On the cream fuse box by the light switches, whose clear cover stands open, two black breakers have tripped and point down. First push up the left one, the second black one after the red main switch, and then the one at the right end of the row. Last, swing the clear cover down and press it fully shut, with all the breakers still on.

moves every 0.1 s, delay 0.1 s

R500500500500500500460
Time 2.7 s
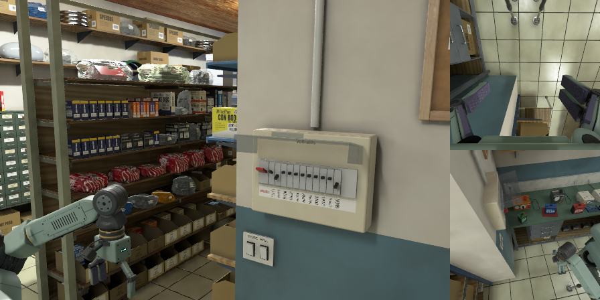C508 R427625472500600500417500556120e348608479

R504499502502500499460
R511496504505501496460
R520492506510502493460
R528489509514503490460
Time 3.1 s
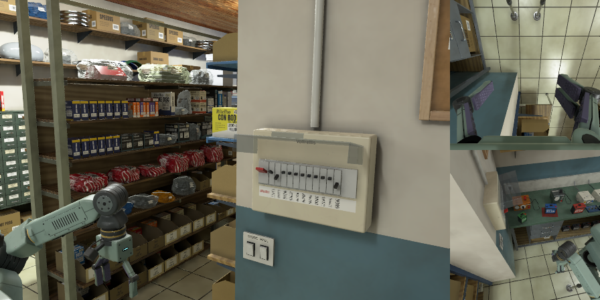C508 R431624474505600507418500558103e350607479

R534487510515504489460
R536485509516504488460
R536483508516503487460e509490496
R535481507516503487460e508492497
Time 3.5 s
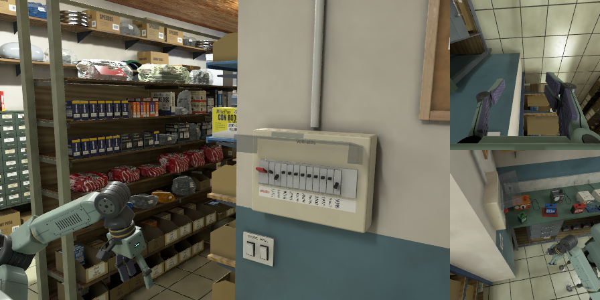C508 R445618477522594527421500562066e355604479

R535480506516504487460e511496502
R536479505516505486460e514499506
R537477503516504486460e516501507
R536476502515504486461e517501507
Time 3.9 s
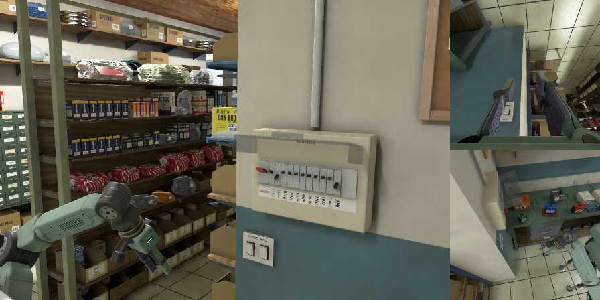C508 R460609479540580545425500566030e361602480

R535475500515504486500e517501507
R535474499515504485500e518503509
R533473497515504485500e524508513
R533472496515504485500e530512516
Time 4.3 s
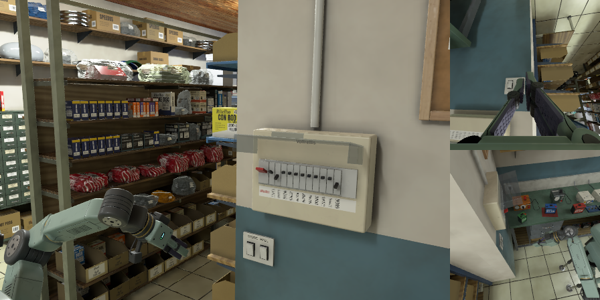C508 R474598479557560557429501570000e369603483

R532472495515505485500e533514516
R531471494514504485500e535515515
R529470492514504485500e536516513
R529469490514504485500e538517512
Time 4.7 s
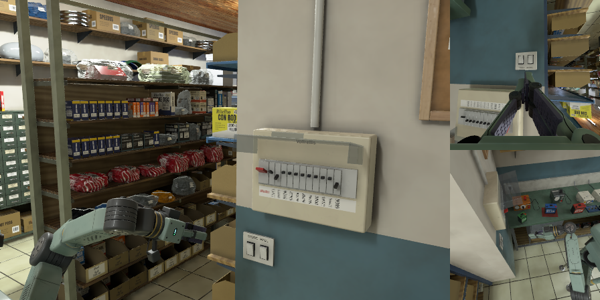C508 R487586476570535562433501574000e384609489

R527469489514504485500e532513508
R525469489514504484500e529512506
R522471488513503485500e525510504
R518475490511503487500e516505501
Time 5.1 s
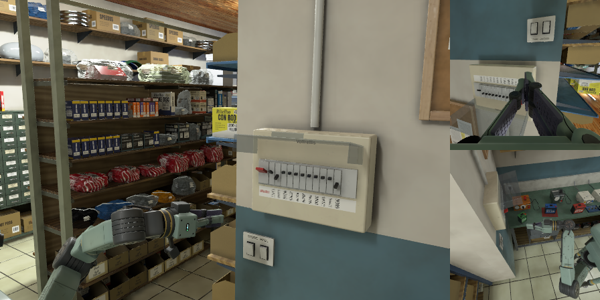C508 R497573471578508562437500578000e396613491

R513480491509502490500e510503500
R509486494506502493500e510504500
R506492496504501495500e509505501
R502497499
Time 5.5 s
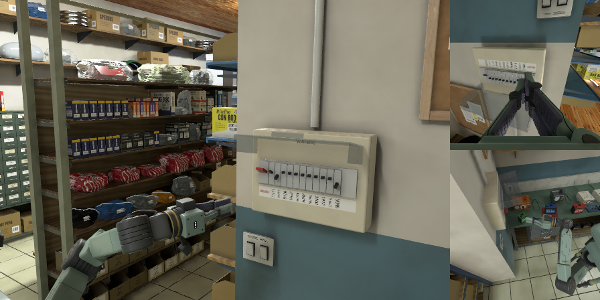C508 R501567469579494561439500579000e401614491

hold
hold
R502500501
R513498504499500501500
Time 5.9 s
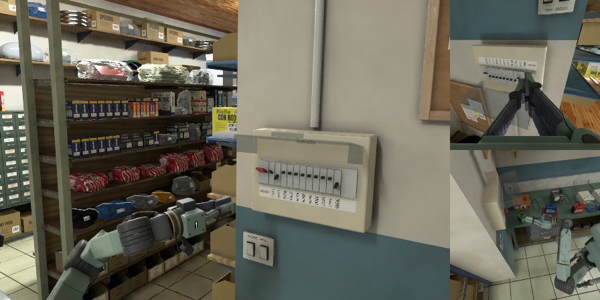C508 R501567469579492561439500579000e401615491

R526495508
R539493513e530503494
R545493516500499500500e539510494
R546494518e536508493
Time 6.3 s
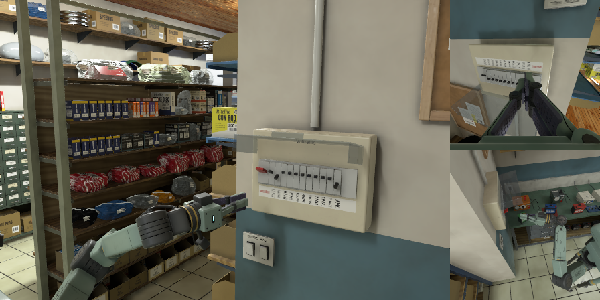C508 R516564473579494561439500579000e411615489

R542494519e526503492
R535494520e518502494
R527496518e513503495
R517496513
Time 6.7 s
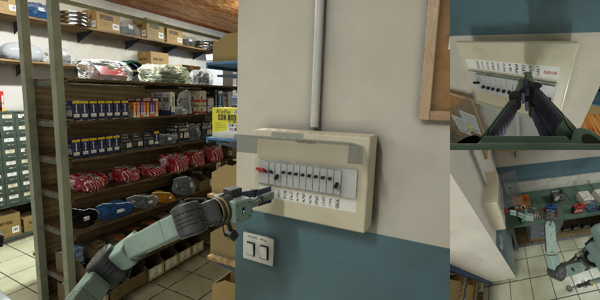C508 R531562481579494561438500579000e420616485

R507495507
R502491502
R500488501
R500486500
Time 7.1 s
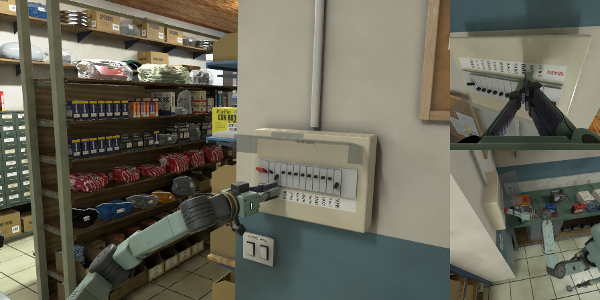C508 R533559483579494561438500579000e422615484

R499487500
R499491500
R500497500
hold
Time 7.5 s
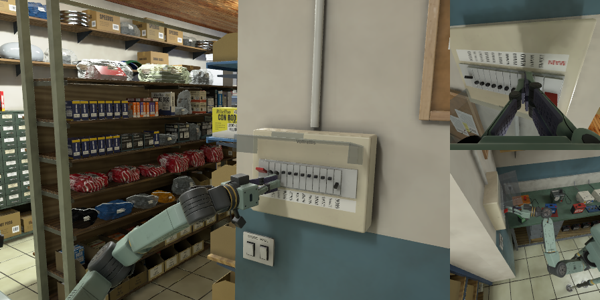C508 R533555483579494561439500579000e422613482

hold
R500504495
R502507488
R511510477
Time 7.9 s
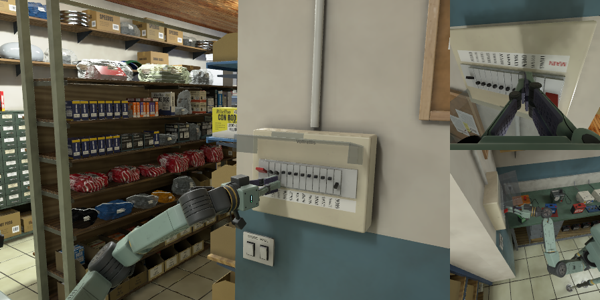C508 R533557480579494561439500579000e422613482

R522510469e522498486
R533509465e531497479
R541508465e536497473
R543507468e536497469
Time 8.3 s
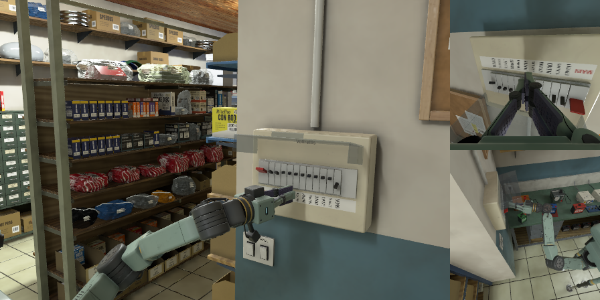C508 R545560467579494561438500579000e434611474

R542506473e533499469
R538504481e528501472
R534502489e523502475
R525500498
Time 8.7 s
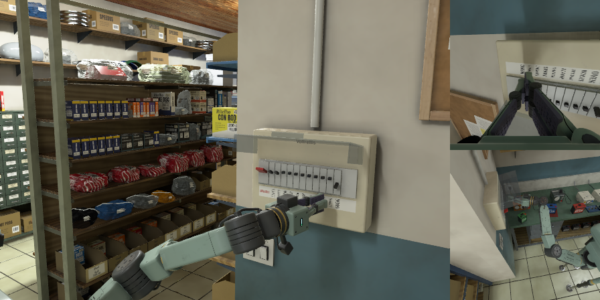C508 R561562459578494562438500579000e446611462

R518499503
R510497504
R505495504
R501491502
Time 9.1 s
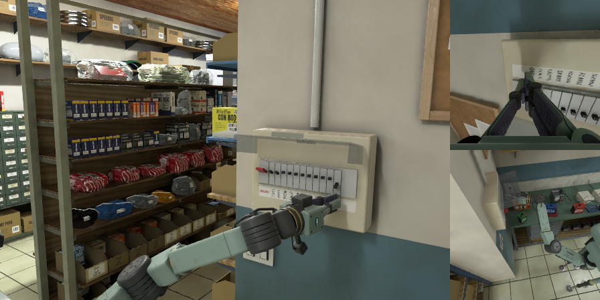C508 R566561459579494561438500579000e449611457

R500487502
R499486500
R500487500
R500492500
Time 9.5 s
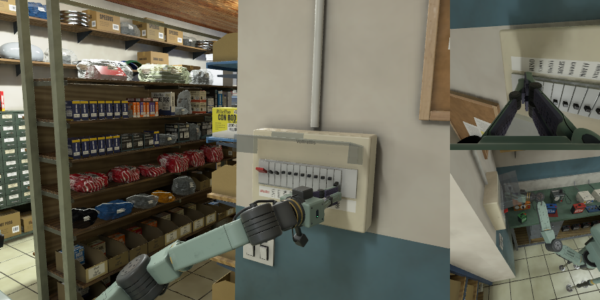C508 R566556460579494561438500579000e449609455

hold
hold
R500500501
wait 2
R493501494
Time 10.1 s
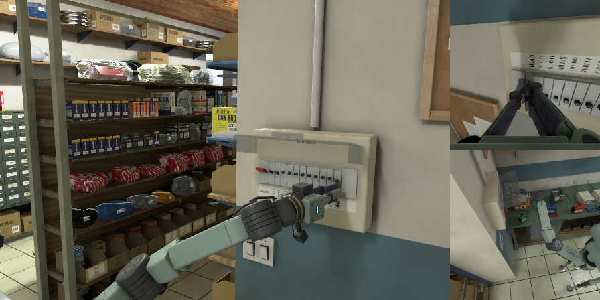C508 R566555460579494561439500579000e449609454

R485500488500501500500
R470494483501503499500e483497520
R458488481502505498500e480502527
R450482481502507497500e479506530
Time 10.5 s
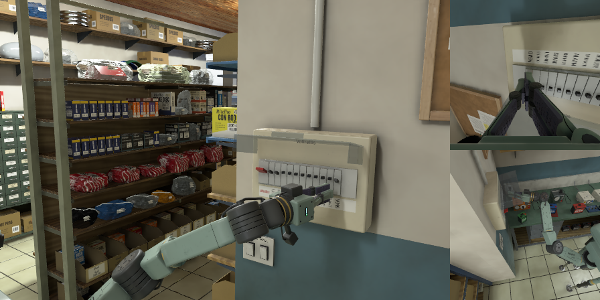C508 R555553454581492558442500581000e443608462

R449476483502509496500e477503526
R450469487502509496500e474497522
R453464492503509496500e475494517
R458459496503509496500e485499512
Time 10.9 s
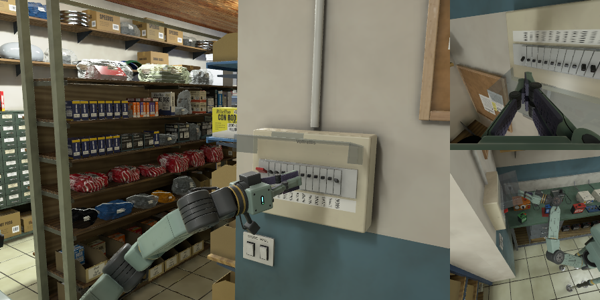C508 R535542448587485547452500588000e434608471

R462455501502509496500e492503508
R467453508501509496500e493499504
R470453514502508496500e488494503
R477456521502506496500e488491501
